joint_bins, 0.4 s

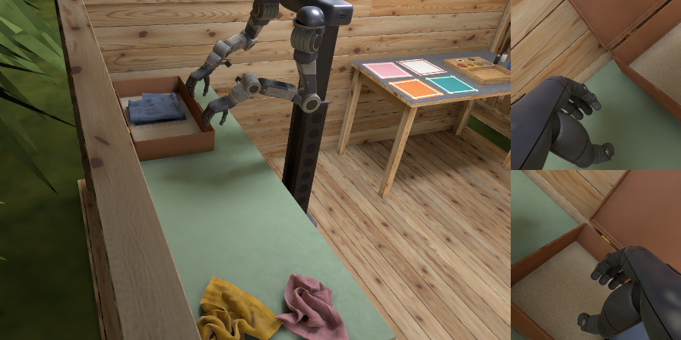R joints 84 41 -118 116 14 -52 36, 423 -133 237, 13 11 -99, 95 27 15, 50, tips 15 14 124, 21 79 125, 4 80 125, -13 79 122, -28 81 109. L joints 31 -11 -31 116 7 -62 -11, 431 139 238, 14 -9 -99, -98 15 -15, 50, tips 15 -14 125, 21 -79 126, 4 -80 125, -13 -79 122, -27 -82 109. Torso joints 789. Base. Camera 945 1714 1165, -35 -74 -58, -93 37 9

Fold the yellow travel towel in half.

128 128 128 128 128 128 128 135 128 128 128 128 128 128 128 128 128 128 128 128 128 128 128 128 128 128 128 128 128 128 133 128 128 128 128 128 128 128 128 128 128 128 128 128 128 128 128 124 228 128
